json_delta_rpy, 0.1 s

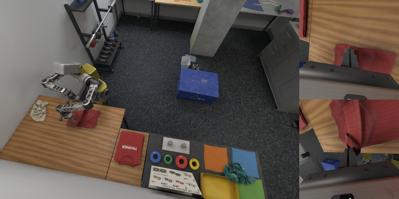R 274 182 1002, -10 46 -88, 37 -80 -46, 3. L 473 280 1001, 9 48 -87, 38 -83 -42, 2. Base. Camera 408 1193 2361, -41 -26 -87, -57 82 2

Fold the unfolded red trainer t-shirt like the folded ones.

{"right": {"position": {"x": -3.5, "y": 7.6, "z": -8.7}, "rotation": {"roll": 0.7, "pitch": 0.7, "yaw": 0.2}}, "left": {"position": {"x": -3.0, "y": 7.2, "z": -8.2}, "rotation": {"roll": 0.4, "pitch": 0.8, "yaw": 0.5}, "grip": 0.03}}
